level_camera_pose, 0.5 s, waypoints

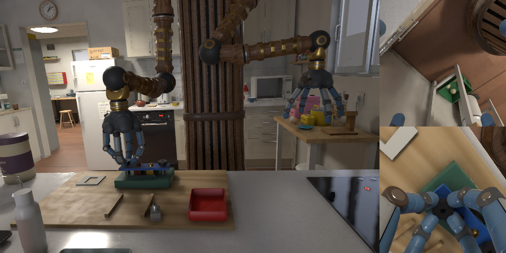R -240 285 766, 1 100 0, 100 -1 -4, 25, tips 0 -22 178, 22 0 178, 0 22 177, -22 0 177. L 501 187 935, 0 100 0, -100 0 3, 195, tips 0 110 179, 110 0 179, 0 -110 179, -110 0 179. Camera 1231, -1 22 97, 100 5 0
R440571442501600500600499496025t500500500i500500500m500500500r500500500 L625547484500600500400500503195t500500500i500500500m500500500r500500500

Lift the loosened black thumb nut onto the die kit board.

R440570442500600500564500577010t500510494i485500492m500486493r513501493
